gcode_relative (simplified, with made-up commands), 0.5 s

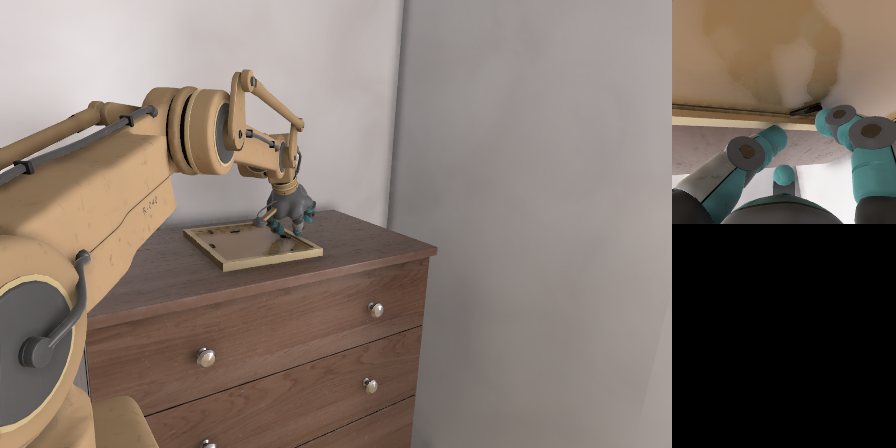R 641 636 40, 39 26 -88, 14 93 34, 42, tips 0 -8 118, 35 20 120, -40 23 120. Camera 72 -307 340, 57 78 -25, 81 -58 5

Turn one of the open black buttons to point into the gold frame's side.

G91 G1 X0.0 Y-0.2 Z0.1 A0.5 B-0.1 C4.8 S40.2
M100 (thumb) 0.0 20.1 -8.8
M100 (index) -0.4 0.1 -1.1
